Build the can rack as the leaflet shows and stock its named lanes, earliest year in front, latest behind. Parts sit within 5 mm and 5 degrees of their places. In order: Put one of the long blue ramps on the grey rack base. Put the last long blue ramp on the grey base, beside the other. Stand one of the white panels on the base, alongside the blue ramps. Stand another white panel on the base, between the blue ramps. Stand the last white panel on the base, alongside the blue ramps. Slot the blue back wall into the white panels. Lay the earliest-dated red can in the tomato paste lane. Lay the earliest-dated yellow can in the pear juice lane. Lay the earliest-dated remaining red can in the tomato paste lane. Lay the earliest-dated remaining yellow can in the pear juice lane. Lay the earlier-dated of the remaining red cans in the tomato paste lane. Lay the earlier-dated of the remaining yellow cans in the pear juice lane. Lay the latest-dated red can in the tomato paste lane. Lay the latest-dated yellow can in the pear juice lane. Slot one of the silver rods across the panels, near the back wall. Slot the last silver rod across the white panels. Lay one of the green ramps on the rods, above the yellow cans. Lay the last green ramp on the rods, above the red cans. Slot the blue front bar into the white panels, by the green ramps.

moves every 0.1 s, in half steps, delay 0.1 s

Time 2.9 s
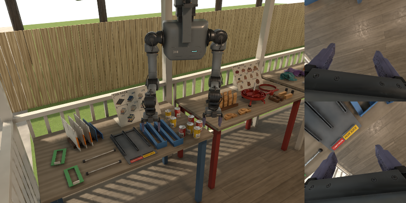C527 R490718567500600500600500499094e495671658 L592715573500600500600500499094e615671660

hold
hold
hold
hold
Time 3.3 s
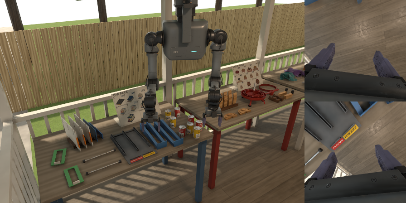C527 R490718567500600500600500499094e494671658 L592715573500600500600500499094e615671660

R501510518500496500460
R503522540500492500460
R505538568500486500460
R506550588500482500500
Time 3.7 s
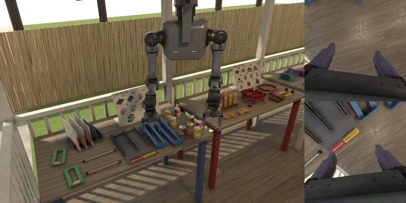C527 R490721573500600500600500504094e495671662 L592715573500600500600500499094e615671660

R507558602500480500460
R507562608500478500462
R508564612500476500500
R508562612500476500500
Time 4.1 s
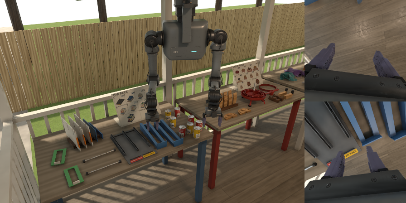C527 R492734596500600500598500520053e496672683 L592715573500600500600500499094e615671660

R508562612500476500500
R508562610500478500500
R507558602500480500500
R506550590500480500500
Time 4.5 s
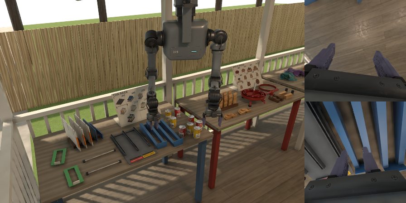C527 R494748621500600500593500537036e493666705 L592715573500600500600500499094e615671660

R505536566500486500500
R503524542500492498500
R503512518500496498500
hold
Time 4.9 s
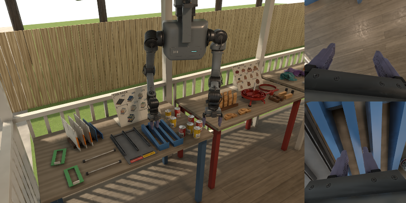C527 R495755634500600500589500546036e487661714 L592715573500600500600500499094e615671660

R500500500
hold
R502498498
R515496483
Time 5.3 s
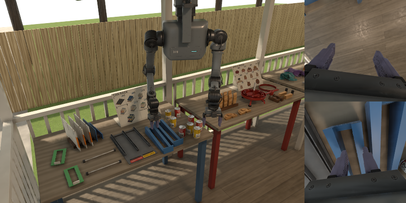C527 R495755634500600500589500546036e487661715 L592715573500600500600500499094e615671660

R528494464
R540500447
R546512443
R533532460
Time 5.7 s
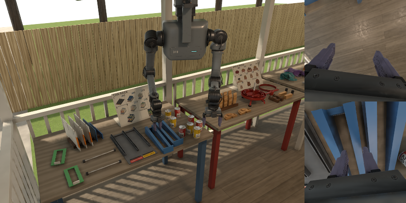C527 R502755625500600500589500546036e487664709 L592715573500600500600500499094e615671660

R515546481
R506546494
R502538498500500500476
R500522500
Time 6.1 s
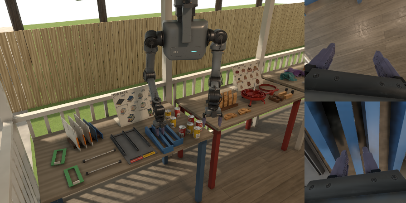C527 R505765621500600500589500546036e487668699 L592715573500600500600500499094e615671660

R500508500
hold
hold
hold
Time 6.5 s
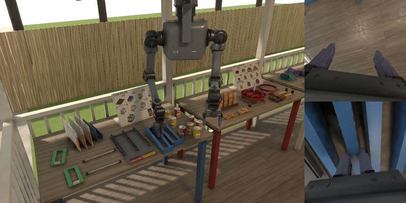C527 R506767621500600500589500546022e487668698 L592715573500600500600500499094e615671660

hold
hold
R496482500
R490460499
R469442492498500500500
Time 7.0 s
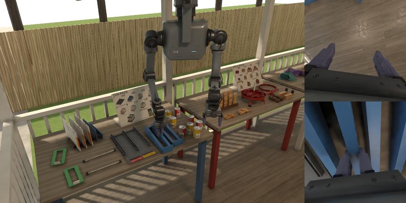C527 R505764621500600500589500546021e487668699 L592715573500600500600500499094e615671660

R445434484498498502500
R412454476498498502500
R390480470496498502500
R380496468496498502500
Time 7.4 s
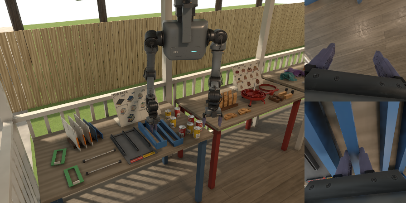C527 R490753617499600499588501547021e489667703 L592715573500600500600500499094e615671660

R378500468498498504500
R378502468498498504500
R380504468496496502500
R388504472496498502500
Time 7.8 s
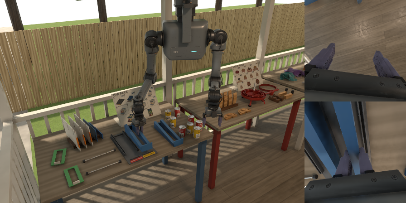C527 R463753610498600496587504549021e490670694 L592715573500600500600500499094e615671660

R400504475496498504500
R431512483
R463520490
R490514497
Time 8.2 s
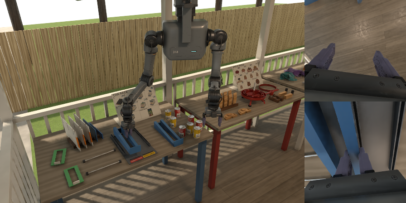C527 R444756605497600495586506550021e482671684 L592715573500600500600500499094e615671660

R498504498
hold
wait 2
R500502500
R500504500
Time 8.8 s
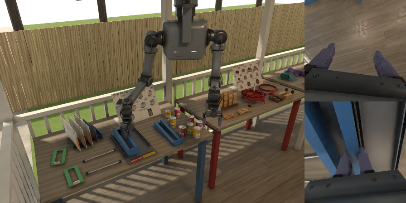C527 R444757605496600494586506550021e481670683 L592715573500600500600500499094e615671660

R500506500
R502508500
R504506502
R504504502
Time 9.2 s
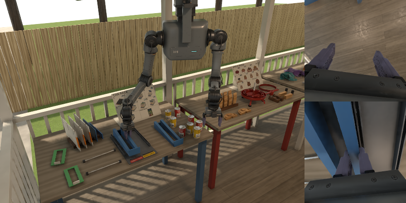C527 R444759605496600495586506550021e480670682 L592715573500600500600500499094e615671660

R502506502502500498500
R498508500504500494500
R498508498504500494500
R498508498502500494500
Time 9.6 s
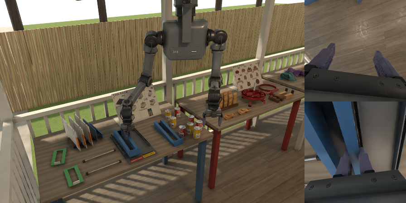C527 R444760605499600496586503550021e480670681 L592715573500600500600500499094e615671660

R496508502502500496500
R494506504
R496506502502500502500
R500508500504500504500
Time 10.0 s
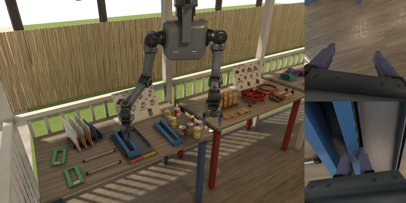C527 R444762606502600497586500550021e479671678 L592715573500600500600500499094e615671660

R500508500504500504500
R500506498
R500504498500500500510
R500502498500500500508
